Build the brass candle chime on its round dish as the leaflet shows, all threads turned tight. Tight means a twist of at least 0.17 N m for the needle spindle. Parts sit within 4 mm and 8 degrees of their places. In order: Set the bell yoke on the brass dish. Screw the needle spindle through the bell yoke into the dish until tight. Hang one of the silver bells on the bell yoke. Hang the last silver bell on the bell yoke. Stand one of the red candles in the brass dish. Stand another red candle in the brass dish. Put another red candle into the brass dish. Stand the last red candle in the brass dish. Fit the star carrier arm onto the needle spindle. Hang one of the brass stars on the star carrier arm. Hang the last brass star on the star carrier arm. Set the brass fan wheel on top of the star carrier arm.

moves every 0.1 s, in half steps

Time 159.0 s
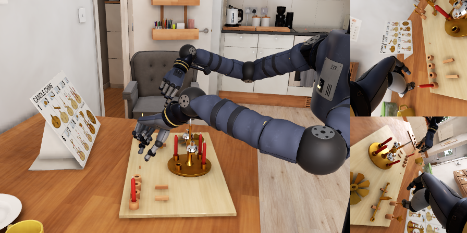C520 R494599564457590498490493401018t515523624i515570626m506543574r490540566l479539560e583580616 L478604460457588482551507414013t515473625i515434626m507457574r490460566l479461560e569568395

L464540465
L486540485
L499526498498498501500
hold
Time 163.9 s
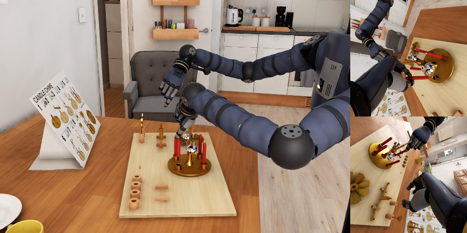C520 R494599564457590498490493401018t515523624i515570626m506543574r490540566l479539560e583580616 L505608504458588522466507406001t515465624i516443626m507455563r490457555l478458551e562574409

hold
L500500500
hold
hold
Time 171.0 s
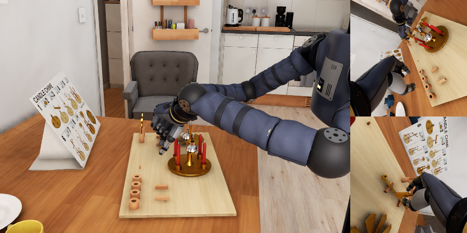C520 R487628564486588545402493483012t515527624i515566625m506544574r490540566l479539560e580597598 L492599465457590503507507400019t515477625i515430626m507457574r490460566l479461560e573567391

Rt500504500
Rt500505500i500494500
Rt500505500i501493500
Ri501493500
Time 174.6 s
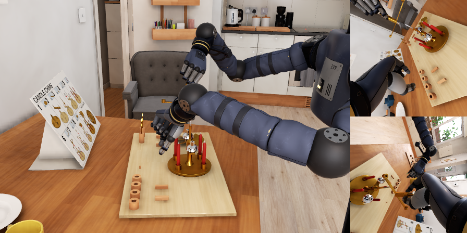C520 R512574519455589489511493401004t516533624i516558626m507545562r490543556l478542550e568575601 L492599465457590503507507400019t515477625i515430626m507457574r490460566l479461560e573567391

R527518452500468500500
R513530478500480500500
R504528495499490498500
R501514502
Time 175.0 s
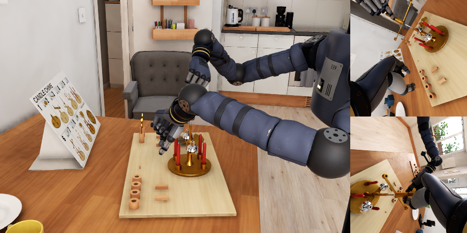C520 R515579514457589483525493403004t516533624i516558626m507545562r490543556l478542550e567578598 L492599465457590503507507400019t515477625i515430626m507457574r490460566l479461560e573567391

hold
hold
hold
R500502500500494503500
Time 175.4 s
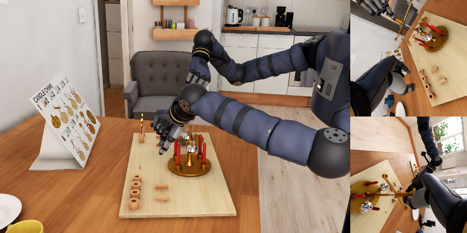C520 R515579514457589482525493403004t516533624i516558626m507545562r490543556l478542550e567579598 L492599465457590503507507400019t515477625i515430626m507457574r490460566l479461560e573567391

R501504502501490504500
R503508500502492503500
R502510499
R500510500500500500500
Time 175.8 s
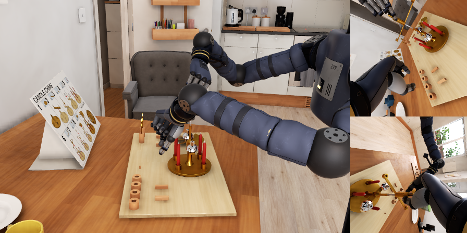C520 R515581514456588481530495405004t516533624i516558626m507545562r490543556l478542550e567579598 L492599465457590503507507400019t515477625i515430626m507457574r490460566l479461560e573567391

R500508500
R500506500
R500506500
R500508500
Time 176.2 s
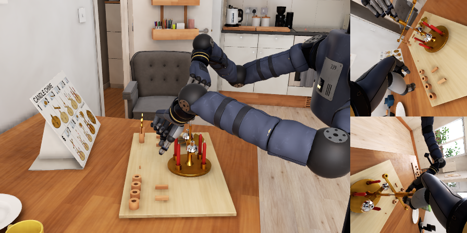C520 R515583514456588481530494405004t516533624i516558626m507545562r490543556l478542550e568580598 L492599465457590503507507400019t515477625i515430626m507457574r490460566l479461560e573567391

R501508502
R503510500
R502510499
R502510499
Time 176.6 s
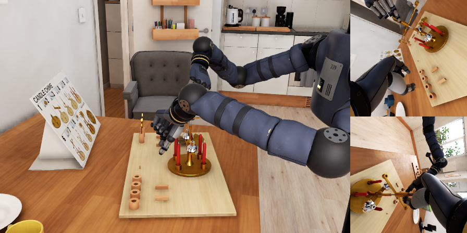C520 R515585514456588481530494405004t516533624i516558626m507545562r490543556l478542550e569582598 L492599465457590503507507400019t515477625i515430626m507457574r490460566l479461560e573567391

R500510500
R500512500
R500510500
R501510502t499510497
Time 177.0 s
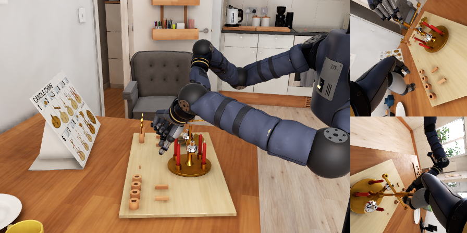C520 R515588514456588481530494405004t516533624i516558626m507545562r490543556l478542550e570583599 L492599465457590503507507400019t515477625i515430626m507457574r490460566l479461560e573567391

R501510502
R502510499
R502506499
R500504500
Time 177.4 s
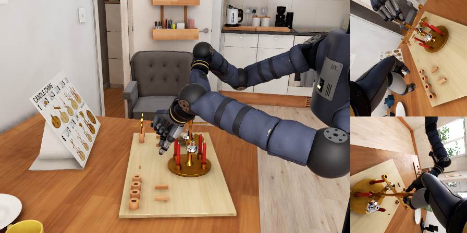C520 R515590514456588481530494405004t515533624i516558626m507545562r490543556l478542550e570584599 L492599465457590503507507400019t515477625i515430626m507457574r490460566l479461560e573567391

R500504500
hold
R500502500
hold
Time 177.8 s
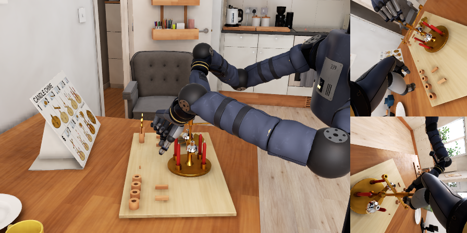C520 R515591514456588481530494405004t515533624i516558626m507545562r490543556l478542550e571584599 L492599465457590503507507400019t515477625i515430626m507457574r490460566l479461560e573567391

hold
hold
Rt500505499i501495499
Rt501500500i500499500
Rt500498500i500501500
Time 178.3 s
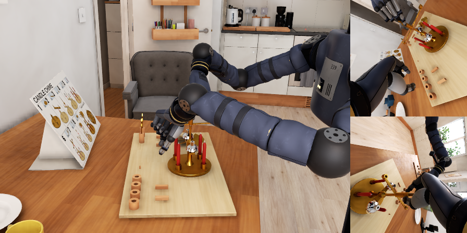C520 R515591514456588481530494405006t515532624i516559626m507545562r490543556l478542550e571584599 L492599465457590503507507400019t515477625i515430626m507457574r490460566l479461560e573567391

Rt500497500i500502500
Rt500497500i500504500
Rt500494500i499508499m500500502r500499502l500499501
Rt500497500i499506499m500497504r500497503l501498505
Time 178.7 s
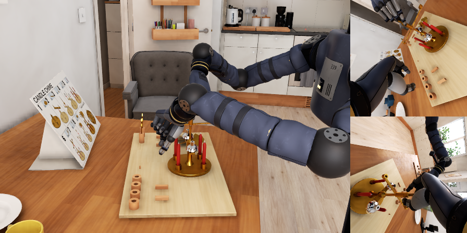C520 R515591514456588481530494405014t515526624i515565625m507545564r490542557l478541551e571584599 L492599465457590503507507400019t515477625i515430626m507457574r490460566l479461560e573567391

Rm500499505r500498506l500499504
Rm500498505r500499504l501498504
Rm499500507l501499504
Rr500500502l501500504
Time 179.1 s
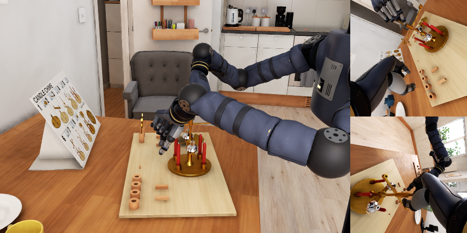C520 R515591514456588481530494405014t515526624i515568625m506542571r490540562l479539557e571584599 L492599465457590503507507400019t515477625i515430626m507457574r490460566l479461560e573567391

Rm500501504r500500502
Rr500500502l500500502
Rr500500502
R501488502r500500502
R501470502r500500502
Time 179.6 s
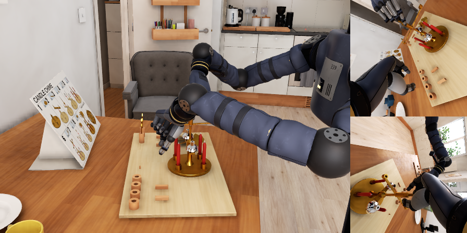C520 R515590514456588481530494405014t515526624i515568625m507543574r490540565l479539560e570584599 L492599465457590503507507400019t515477625i515430626m507457574r490460566l479461560e573567391

R500452500500504500500
R500442497500510500500
R491444512500518500500
R474456535500528500500
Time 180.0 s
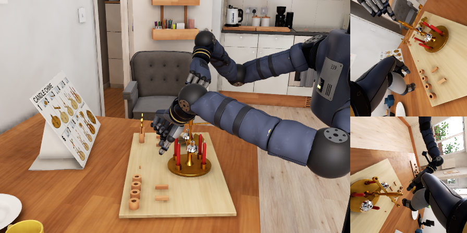C520 R514579515455588484523494403014t515526624i515568625m507543574r490540566l479539560e567578599 L492599465457590503507507400019t515477625i515430626m507457574r490460566l479461560e573567391

R462472553500536500500t500501500e506476528
R457486560500540500500t501506499i501495499m500500499r500500499l500500499
R458498557500538500500t500503500i500497500m500500501r500499500l501500500
R458502554498538501500t500502500m500500501r499500500
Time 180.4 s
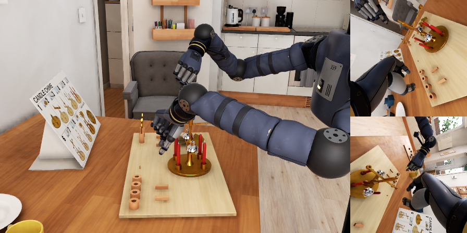C520 R505575528453588497495494400009t516530624i515565625m507543573r490540566l479539559e569575604 L492599465457590503507507400019t515477625i515430626m507457574r490460566l479461560e573567391

R460506553500538503500t500505499i500495499m500500499r500500498l500500499
R461508552501538502500t499500500i500499500m499500500r500501500l499500500
R462510549500538500500t500503499i501496499m500500499r500500499l500500499
R462512549500538500500t500498501i500501501m500500501r500500501l501500501
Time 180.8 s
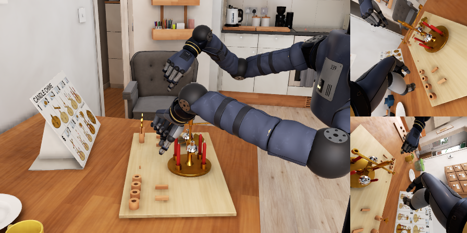C520 R497577539453588510467494406006t515532624i516562625m506543573r490540565l478539559e571574607 L492599465457590503507507400019t515477625i515430626m507457574r490460566l479461560e573567391

R462514549500538500500t500502500i500499500l501500500
R463514548500538500500t501506499i501495499m500501498r500501498l500501498
R463516548501538502500t500499500i500501500m500501501r500500501l500500501
R463518548501538502500r500500501l500500501
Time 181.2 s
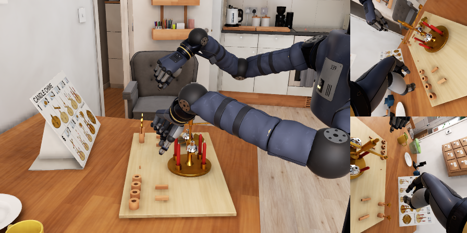C520 R488580550458588523442494419002t516535623i516560624m507544573r490541564l479539558e572575608 L492599465457590503507507400019t515477625i515430626m507457574r490460566l479461560e573567391

R464520545500538500500
R464522545500538500500
R462524546501538502500
R463526548501538502500
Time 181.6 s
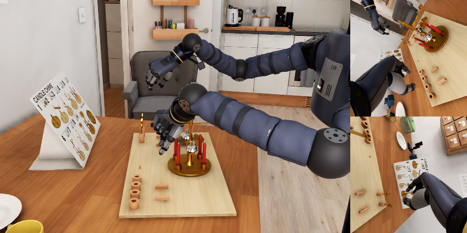C520 R480585561467588534421494439008t515531624i516563625m507544575r490540566l479539560e571576606 L492599465457590503507507400019t515477625i515430626m507457574r490460566l479461560e573567391

R463530548500538500500
R464534545500538500500
R464540545501538502500
R464546542501538502500
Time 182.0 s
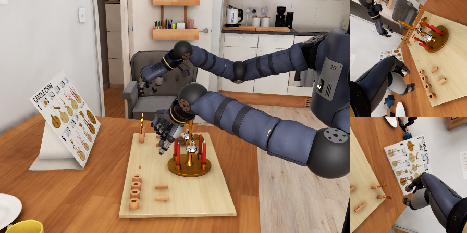C520 R474591570476588541408494460008t515531624i516563625m507544575r490540566l479539560e569577602 L492599465457590503507507400019t515477625i515430626m507457574r490460566l479461560e573567391

R469556538501538502500
R473566530501538502500
R481566522500532500500
R492558509500522500500
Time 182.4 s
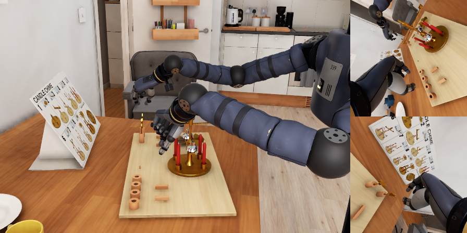C520 R468605578490588546401494490008t515531624i516563625m507544575r490540566l479539560e566581595 L492599465457590503507507400019t515477625i515430626m507457574r490460566l479461560e573567391

R498540501501512502500
R500518500
hold
hold
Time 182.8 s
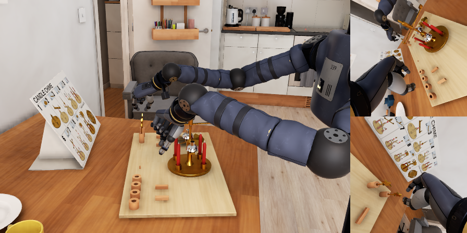C520 R467611579492588547400493495008t515531624i516563625m507544575r490540566l479539560e566583593 L492599465457590503507507400019t515477625i515430626m507457574r490460566l479461560e573567391

hold
R502514499
R502528499
R500532500
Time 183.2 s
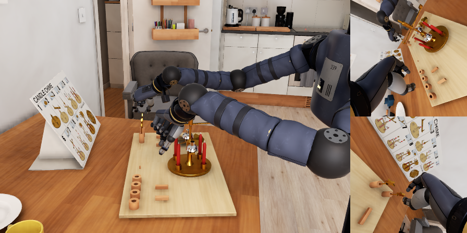C520 R467615578492588547400493495008t515531624i516563625m507544575r490540566l479539560e567584593 L492599465457590503507507400019t515477625i515430626m507457574r490460566l479461560e573567391

R500528500t500501500i500498500e504504502
R500524500t500503499m500500499
R500518500t500501500
Rt500502500i500498500
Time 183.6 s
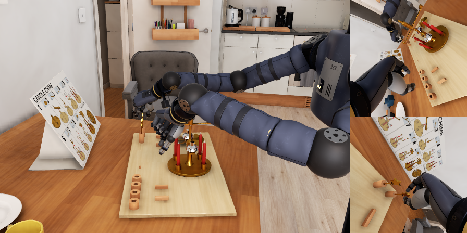C520 R467619578492588547400493495005t515532624i516562625m507544574r490540566l479539560e567585593 L492599465457590503507507400019t515477625i515430626m507457574r490460566l479461560e573567391

Rt500500501i499500500
Rt500502499i500497499l500500499
Rt500502500i500498500m500500501l501500500
Rt500503500i500497500
Ri500498501
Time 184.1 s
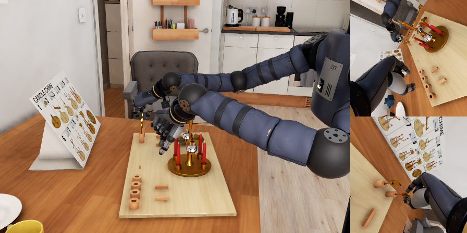C520 R467619578492588547400493495001t515535624i516559625m507544574r490540566l479539560e568585593 L492599465457590503507507400019t515477625i515430626m507457574r490460566l479461560e573567391

Rt500503500i501497500
Rt500503500i501496500
Rt500503500i501495500
Rt500503500i500496500
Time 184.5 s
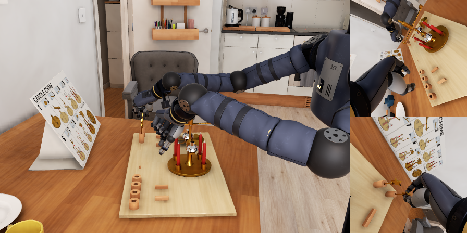C520 R467619578492588547400493495000t515538624i517555626m507544575r490540566l479539560e568585593 L492599465457590503507507400019t515477625i515430626m507457574r490460566l479461560e573567391

Rt500501500i500499499
Rt500505498i500495497m500500498r500500499l500500499
Rt501509496i502491496m500500497r500500497l500500497
Rt501509497m500500497
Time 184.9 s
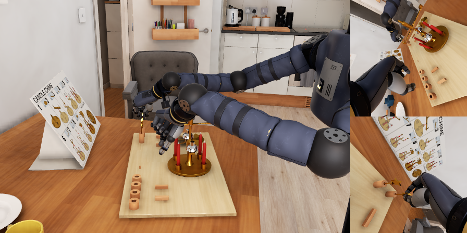C520 R467619578492588547400493495000t515539624i516554625m507544573r490540565l479539558e568585593 L492599465457590503507507400019t515477625i515430626m507457574r490460566l479461560e573567391

Ri501492497m500500497r500500497l501500497
R500500500m500500497r500500497
Rm500500497l501501498
Rm500500497r500500497l500500498
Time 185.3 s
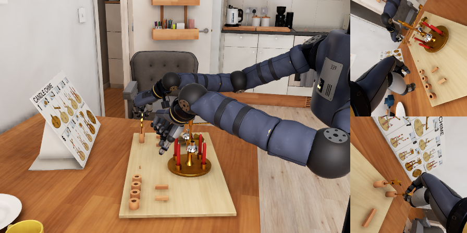C520 R467619579492588547400493495000t515539624i516554625m507544569r490540561l479540555e568585593 L492599465457590503507507400019t515477625i515430626m507457574r490460566l479461560e573567391

hold
R500496500m500500497r500501497l500500498
R500480500
R500460500m500500497l500501498
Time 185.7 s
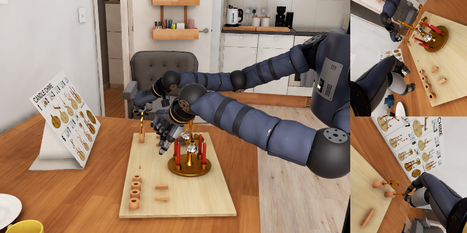C520 R467617579492588547400493495000t515539624i516554625m507544565r490541558l479540553e567585593 L492599465457590503507507400019t515477625i515430626m507457574r490460566l479461560e573567391

R501450502499498498500m500500497r499501498
R502448499497496500500
R505448496500490500500
R511444492500482500500m500501499r500502499l500501499
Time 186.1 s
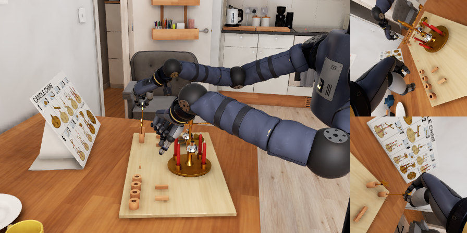C520 R468607578490588546401493491000t515539624i516554625m507544563r490542556l478540551e566581595 L492599465457590503507507400019t515477625i515430626m507457574r490460566l479461560e573567391

R524434482500474500500
R537426470500468500500
R546430461500464500500
R549438456500462500500
